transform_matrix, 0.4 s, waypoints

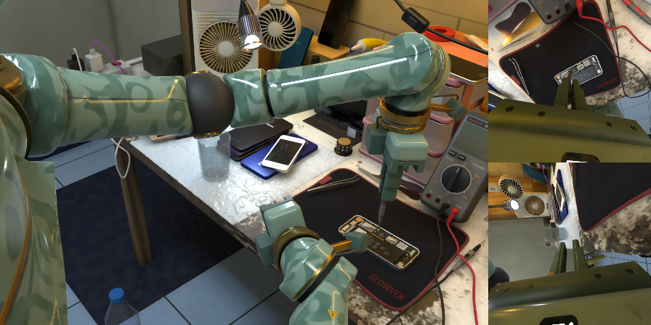R 452 298 58, 12 93 -34, 18 -36 -92, 13. L 633 259 90, 0 0 -100, -33 -94 0, 8. Camera 215 -235 568, 28 77 -57, 94 -34 0
right matrix: 0.978 0.176 0.117 0.452 -0.047 -0.359 0.932 0.298 0.206 -0.917 -0.343 0.058; gripper: 0.013
left matrix: 0.945 -0.328 0.001 0.633 -0.328 -0.945 0.001 0.259 0.000 -0.001 -1.000 0.090; gripper: 0.008

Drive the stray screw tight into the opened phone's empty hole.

right matrix: 0.978 0.175 0.117 0.452 -0.047 -0.359 0.932 0.298 0.205 -0.917 -0.343 0.058
left matrix: 0.802 -0.597 0.001 0.632 -0.597 -0.802 0.002 0.258 0.000 -0.003 -1.000 0.090; gripper: 0.000
